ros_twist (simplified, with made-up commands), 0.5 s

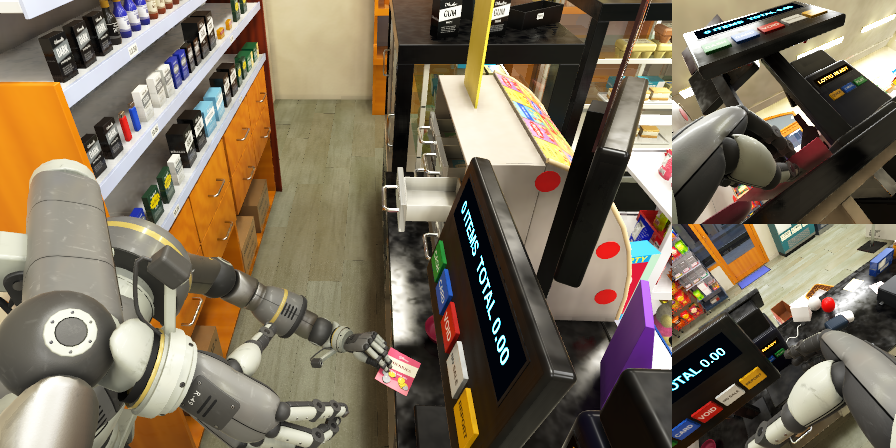R 421 -104 1387, 43 74 -52, 69 -64 -35, 81, tips 13 -10 103, 18 89 104, 3 90 105, -11 90 102, -24 88 86. L 530 331 816, 78 -47 -42, -36 21 -91, 0, tips 13 -35 104, 20 -45 105, 6 -44 105, -8 -34 54, -18 -33 49. Camera 478 -373 1755, -6 80 -59, 100 6 -2

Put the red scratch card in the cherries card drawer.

right_twist: {linear: {x: 0.000, y: 0.000, z: 0.000}, angular: {x: 0.00, y: 0.00, z: 0.00}}
right_gripper: {position: 0.081}
right_thumb: {thumb_x: 0.000, thumb_y: 0.000, thumb_z: 0.000}
right_index: {index_x: 0.000, index_y: 0.000, index_z: 0.000}
right_middle: {middle_x: 0.000, middle_y: 0.000, middle_z: 0.000}
right_ring: {ring_x: 0.000, ring_y: 0.000, ring_z: 0.000}
right_little: {little_x: 0.000, little_y: 0.000, little_z: 0.000}
left_twist: {linear: {x: -0.035, y: 0.019, z: 0.102}, angular: {x: 0.17, y: 0.28, z: 0.00}}
left_gripper: {position: 0.000}
left_thumb: {thumb_x: 0.000, thumb_y: -0.003, thumb_z: -0.001}
left_index: {index_x: 0.001, index_y: 0.002, index_z: 0.001}
left_middle: {middle_x: 0.000, middle_y: 0.000, middle_z: 0.000}
left_ring: {ring_x: 0.000, ring_y: 0.000, ring_z: -0.005}
left_little: {little_x: 0.000, little_y: 0.000, little_z: -0.006}
